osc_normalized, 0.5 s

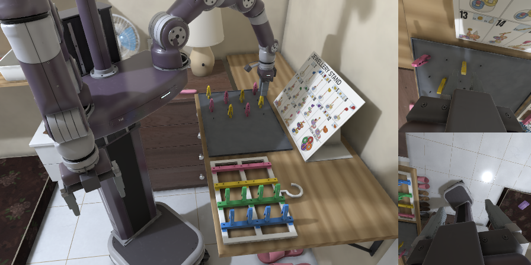R 280 -269 272, 1 0 -100, -34 -94 0, 94. L 178 631 101, 0 0 -100, 73 -68 0, 30. Base. Camera 743 -407 802, -53 56 -63, 74 67 -3

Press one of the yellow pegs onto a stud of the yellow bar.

[0.000, -0.002, 0.000, 0.000, 0.000, 0.000, -1.00, -0.010, 0.002, -0.131, 0.000, 0.001, -0.014, 0.36, 0.000, 0.000, 0.000]
